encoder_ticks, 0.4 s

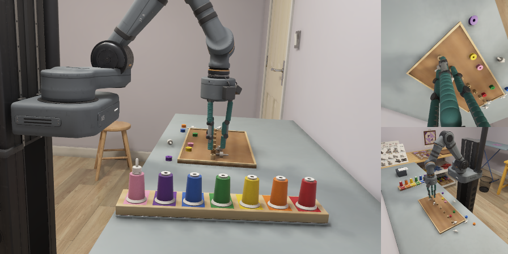R joints -59 60 27 122 -9 36 79, 456 129 51, 0 0 -100, -100 0 0, 35. Torso joints 710. Base. Camera 431 -924 335, -5 97 -22, 100 6 5
1382,2726,2354,3433,1947,2459,2951,35,710,0,0,2048

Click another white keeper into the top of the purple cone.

1418,2682,2390,3355,1936,2507,2945,35,710,0,0,2048
